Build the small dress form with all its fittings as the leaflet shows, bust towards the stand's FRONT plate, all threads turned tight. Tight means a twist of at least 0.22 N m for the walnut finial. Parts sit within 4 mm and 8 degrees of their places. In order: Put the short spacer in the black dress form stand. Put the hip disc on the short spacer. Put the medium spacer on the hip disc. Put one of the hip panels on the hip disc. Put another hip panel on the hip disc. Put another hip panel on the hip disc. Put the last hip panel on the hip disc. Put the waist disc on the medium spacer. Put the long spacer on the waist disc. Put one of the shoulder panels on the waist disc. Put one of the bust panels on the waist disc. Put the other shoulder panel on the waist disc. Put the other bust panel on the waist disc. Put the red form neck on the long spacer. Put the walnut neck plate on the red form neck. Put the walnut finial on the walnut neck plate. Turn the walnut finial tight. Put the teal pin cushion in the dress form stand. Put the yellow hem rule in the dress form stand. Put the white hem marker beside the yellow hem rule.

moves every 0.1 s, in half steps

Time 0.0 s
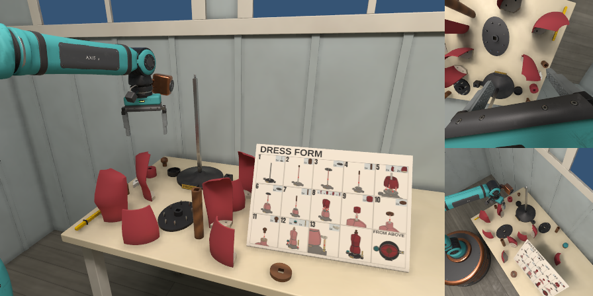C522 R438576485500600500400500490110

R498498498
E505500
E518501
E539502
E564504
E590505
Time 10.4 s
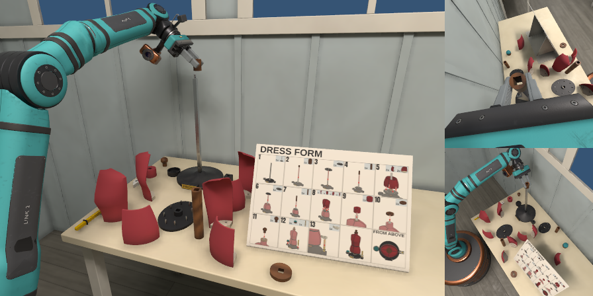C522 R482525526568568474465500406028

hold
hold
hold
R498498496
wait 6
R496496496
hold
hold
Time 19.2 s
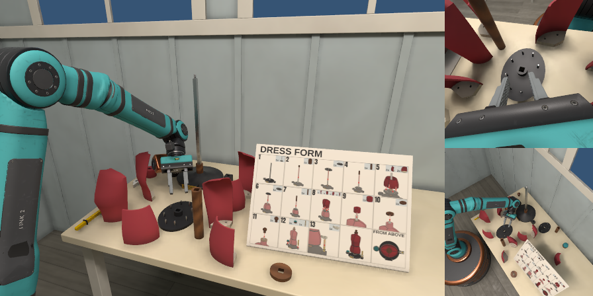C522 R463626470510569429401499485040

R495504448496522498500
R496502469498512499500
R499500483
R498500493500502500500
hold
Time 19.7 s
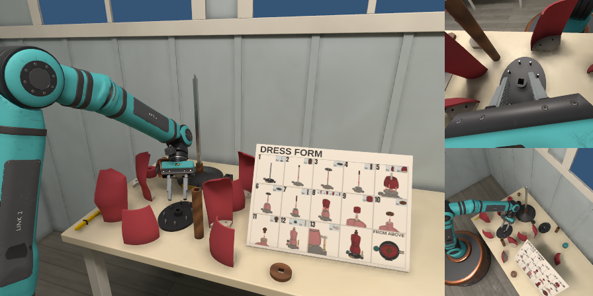C522 R462627464503568427400500496040

R499498498
hold
hold
R500514494
R498532491
R500548487
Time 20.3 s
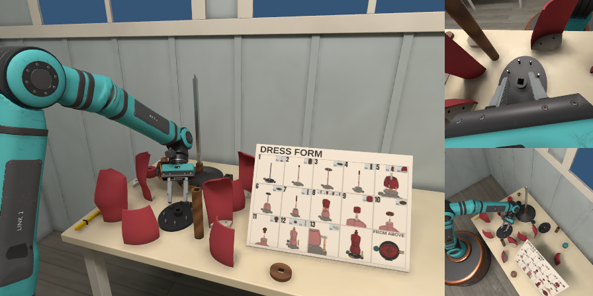C522 R462631463503568427400500496040

R500550485
R500540487
R499530489
R498516493
hold
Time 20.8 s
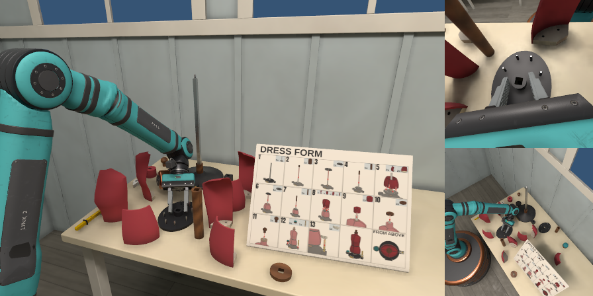C522 R463638461503568427400500496040

hold
R498498499500500500479
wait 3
R501498498
hold
hold
R501480498
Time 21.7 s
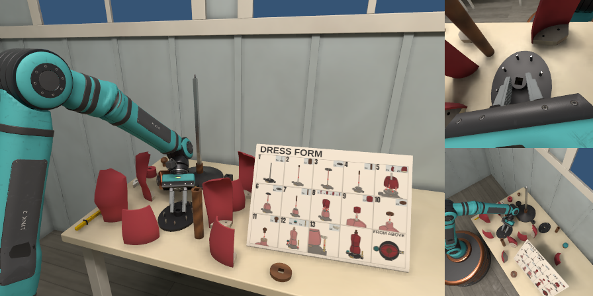C522 R463638461503568427400500496029

R501462502502498499500
R513436512503492497500
R526416524506486495500
R542394540506476495500
R551376549506468496500
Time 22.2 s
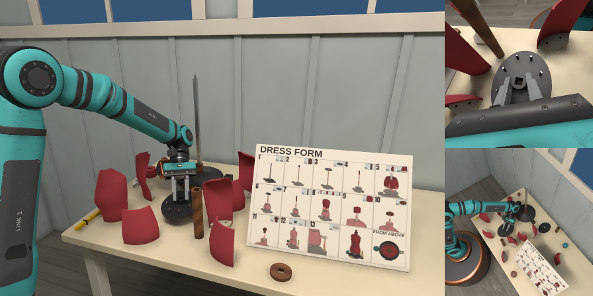C522 R466626464509570429401501489029

R554362555506462496500
R551356556504458495500
R544350553504452497500
R536350551501448498500
R525346551500442500500
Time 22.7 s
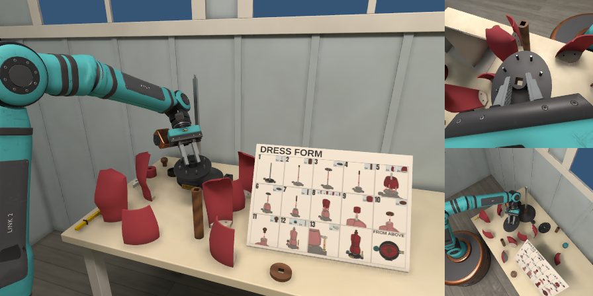C522 R477597476531572438409504459029

R515344550499438502500
R504344550497434503500
R496344549494434502500
R490348553492434503500
R485348556492434502500
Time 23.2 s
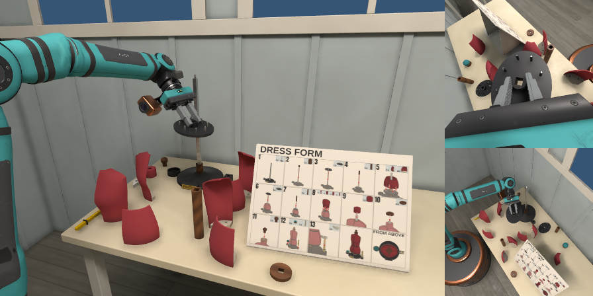C522 R478565487554572456437500422029

R485348559494434501500
R483348559496434499500
R484352558499436496500
R484362553501442494500
R487378545503450492500
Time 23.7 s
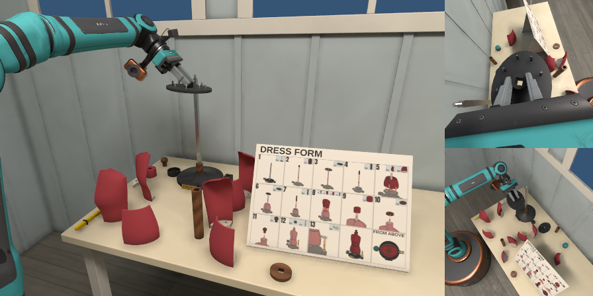C522 R475535500569571483479497402029

R489398536504460492500
R492438525503472492500
R496472514503484494500
R497498504
hold
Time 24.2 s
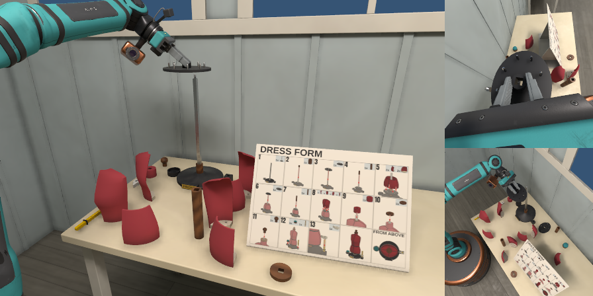C522 R474522506573568499499500400029

R497502497
hold
hold
hold
R499496496
hold
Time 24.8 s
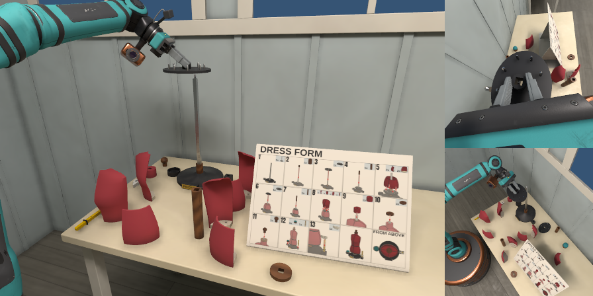C522 R474523506573568499499500400029

hold
hold
R501498515
R502502533
R508506555
R511508568
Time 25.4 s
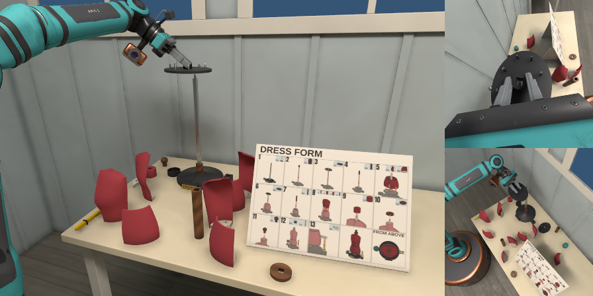C522 R475524510573568499499500400029

R512508573
R511508576
R511508576
R510510572
R507516557
